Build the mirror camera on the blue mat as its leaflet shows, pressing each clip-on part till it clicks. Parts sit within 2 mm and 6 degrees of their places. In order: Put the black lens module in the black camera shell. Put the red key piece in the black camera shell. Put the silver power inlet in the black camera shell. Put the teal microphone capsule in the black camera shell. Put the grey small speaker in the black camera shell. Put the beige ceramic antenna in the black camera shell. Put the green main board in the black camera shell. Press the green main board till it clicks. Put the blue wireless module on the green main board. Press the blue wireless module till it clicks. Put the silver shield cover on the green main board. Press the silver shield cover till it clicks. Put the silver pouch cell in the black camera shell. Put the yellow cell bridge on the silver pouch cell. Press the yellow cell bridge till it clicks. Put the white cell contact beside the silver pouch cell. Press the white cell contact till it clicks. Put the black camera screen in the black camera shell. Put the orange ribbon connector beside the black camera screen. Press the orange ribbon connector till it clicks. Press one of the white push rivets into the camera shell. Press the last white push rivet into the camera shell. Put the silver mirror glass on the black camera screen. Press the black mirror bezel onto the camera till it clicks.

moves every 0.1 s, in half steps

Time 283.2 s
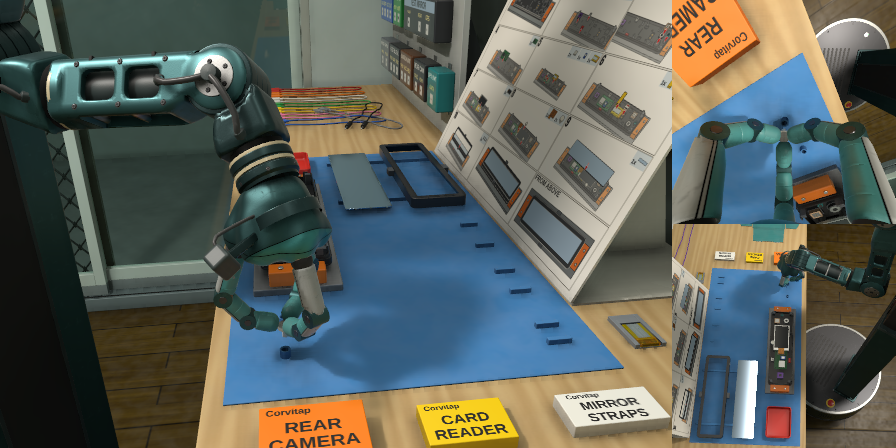C524 R487580374501600500440501580009t500486636i511507637m489506636e411518402

R508460555502494501500
R507470580502492501500
R496478594499492502500
R486484602500492500500
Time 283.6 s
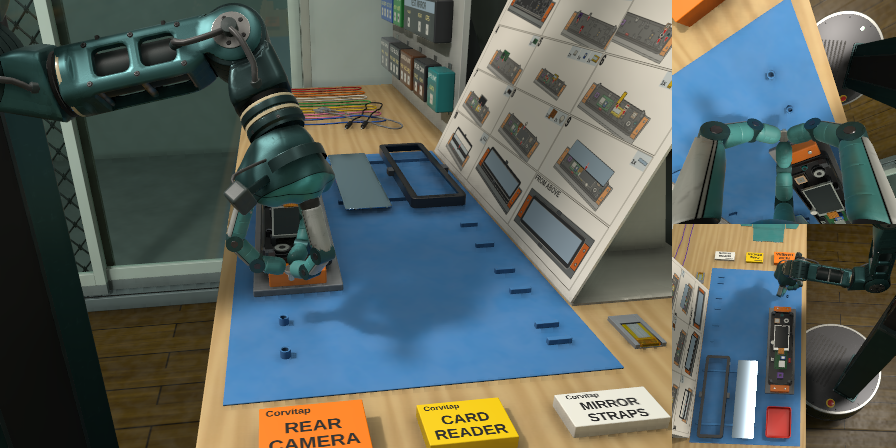C524 R487572393500600499436501576009t500486636i511507637m489506636e410518397

R483490603502492501500
R481496602502492501500
R481500602502492501500
R479502598503492502500
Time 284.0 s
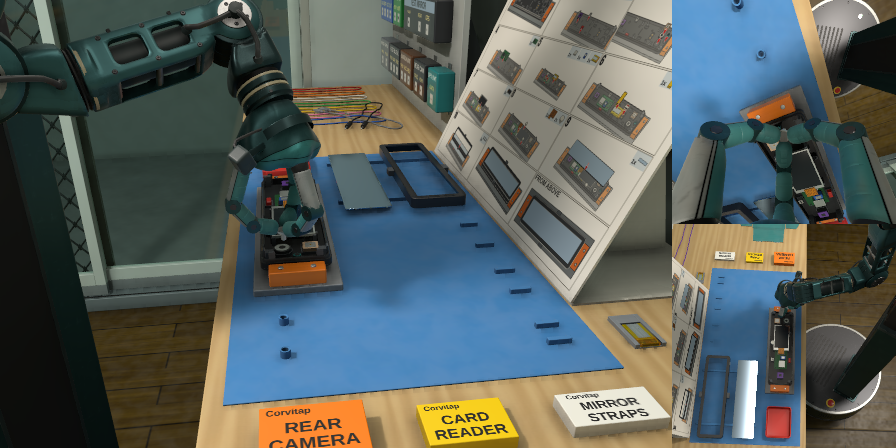C524 R483571415501600499431501572009t500486636i511507637m489506636e414518392

R475502588503494502500t500504497m503498498
R472502575502494501500
R474502561502494501500
R478508547
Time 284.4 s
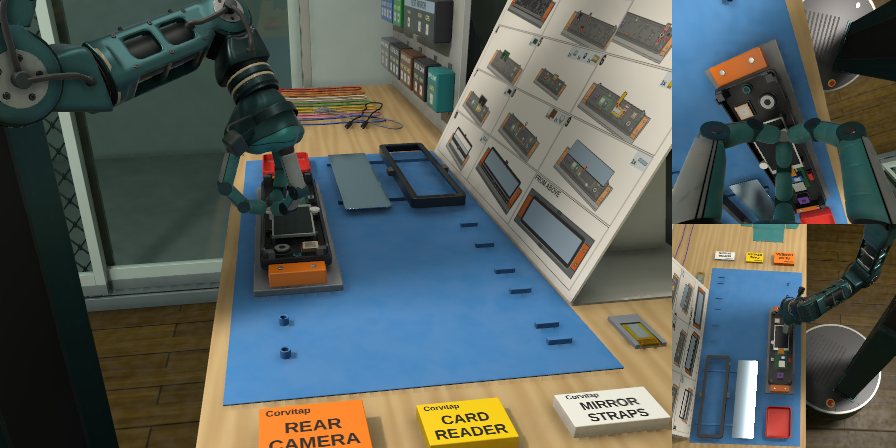C524 R477571430501600499428501569009t500487636i511507637m489506636e420519393

R487518532502498501500
R494522517m502499499
R499518506t500503497i496498497
R499512502
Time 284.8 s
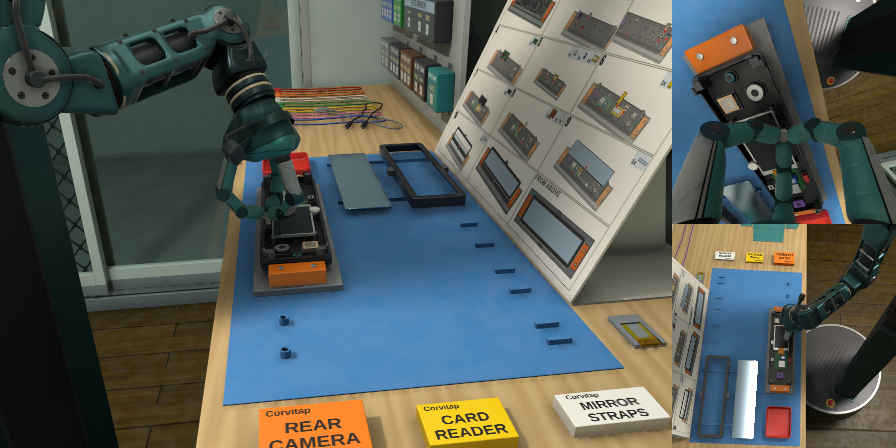C524 R476575434500600500428500569010t500486636i511507637m489506636e422519394

R500506500
Rm502499500
hold
hold
